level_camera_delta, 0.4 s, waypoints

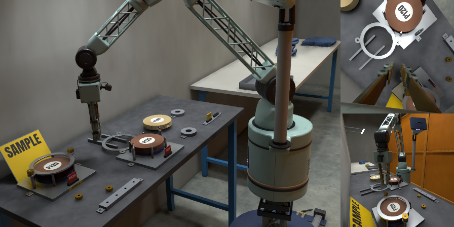R -361 644 1461, -1 100 0, 12 0 -99, 28. Base. Camera 1619, -2 36 93, 100 6 0

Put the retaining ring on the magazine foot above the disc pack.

R542529542500556500500
